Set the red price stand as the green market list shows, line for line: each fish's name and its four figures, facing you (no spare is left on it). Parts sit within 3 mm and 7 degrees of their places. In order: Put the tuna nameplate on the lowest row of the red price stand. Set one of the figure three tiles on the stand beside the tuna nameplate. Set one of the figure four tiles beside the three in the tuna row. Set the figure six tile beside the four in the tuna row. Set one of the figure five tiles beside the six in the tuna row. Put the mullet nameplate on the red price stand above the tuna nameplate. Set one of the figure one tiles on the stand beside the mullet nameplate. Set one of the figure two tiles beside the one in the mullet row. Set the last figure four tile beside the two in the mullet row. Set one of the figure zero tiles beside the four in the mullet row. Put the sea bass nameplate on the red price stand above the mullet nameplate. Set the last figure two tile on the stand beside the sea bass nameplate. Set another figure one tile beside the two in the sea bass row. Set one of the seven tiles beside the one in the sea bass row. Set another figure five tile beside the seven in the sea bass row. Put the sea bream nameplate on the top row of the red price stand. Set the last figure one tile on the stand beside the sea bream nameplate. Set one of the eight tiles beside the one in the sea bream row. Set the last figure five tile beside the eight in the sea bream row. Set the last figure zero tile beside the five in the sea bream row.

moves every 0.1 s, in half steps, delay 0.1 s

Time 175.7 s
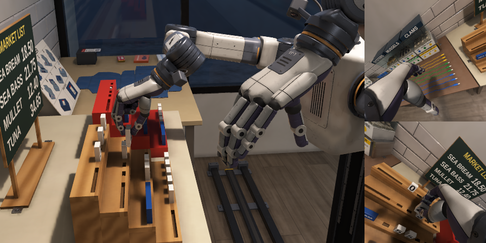C523 R466598481481598498402481491007t515536624i523559625m506558626r490540564l479540558e496564565 L525560376500600500595500531096t515512623i521394624m504394625r487393622l472396602e615561376

R485480639502500496500r500500497l501500498e520508633
R478482640501500494500m499491496r500500497l500500498
R476486641
R478490640502500496500i499494498r500501497l500500498
R478492637501500494500
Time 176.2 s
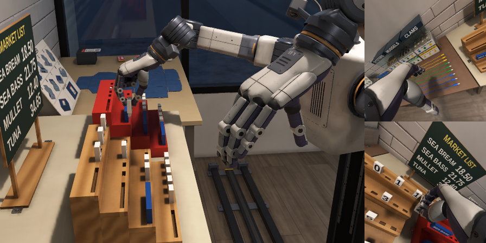C523 R461594517484599498402484491007t515536624i524559625m507557626r490540560l479540554e502566599 L525560376500600500595500531096t515512623i521394624m504394625r487393622l472396602e615561376

R476494638t500515495r500501498l500501498
R476498638500502497500
R478502640500502497500
R476508638r499501499l500501499
R477520632502500499500
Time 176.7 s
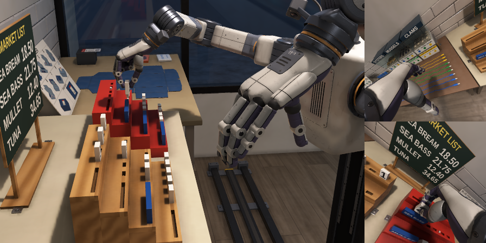C523 R456593553487599499401487491007t515536624i524559625m507557626r490541557l479541552e520570626 L525560376500600500595500531096t515512623i521394624m504394625r487393622l472396602e615561376

R479536621
R486558588r500501499
R493572550
R496566518
R498548504
